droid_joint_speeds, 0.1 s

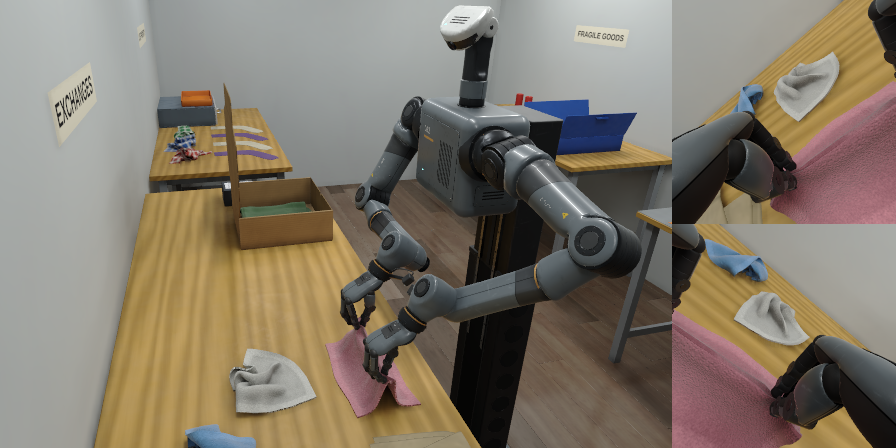R joints 26 15 -86 104 -11 -90 93, 357 104 88, 1 2 -100, 100 1 1, 2, tips 16 32 125, 24 50 125, 6 52 125, -13 48 121. L joints -14 82 -48 128 -14 -42 92, 359 288 86, 0 0 -100, -100 -1 0, 0, tips 16 -35 124, 24 -53 126, 6 -52 125, -13 -47 121. Torso joints 791. Base. Camera 691 1153 860, -23 -88 -41, -97 25 1

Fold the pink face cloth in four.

[0.07, 0.07, 0.18, 0.34, 0.11, -0.25, -0.19, 1.00, 0.000, 0.000, 0.000, 0.000, 0.000, 0.000, 0.000, 0.000, 0.000, 0.000, 0.000, 0.000, 0.05, 0.34, 0.17, 0.37, 0.35, -0.13, -0.02, 1.00, 0.000, 0.000, 0.000, 0.000, 0.000, 0.000, 0.000, 0.000, 0.000, 0.000, 0.000, 0.000, -0.001, 0.000, 0.000, 0.00]
